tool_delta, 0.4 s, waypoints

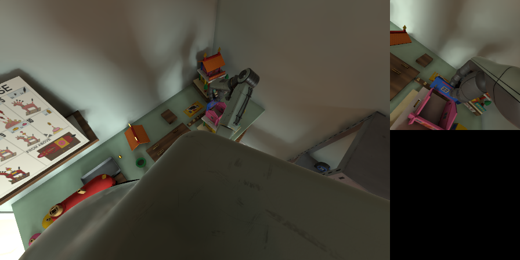R 114 664 578, -6 100 4, -70 -7 72, 0, tips 20 46 148, 30 65 150, 9 64 149, -14 51 68. Base. Head -66 61. Camera 909, 0 87 49, 100 0 0

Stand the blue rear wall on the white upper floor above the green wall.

R500499511t502513495i499493497m499494497r500499500
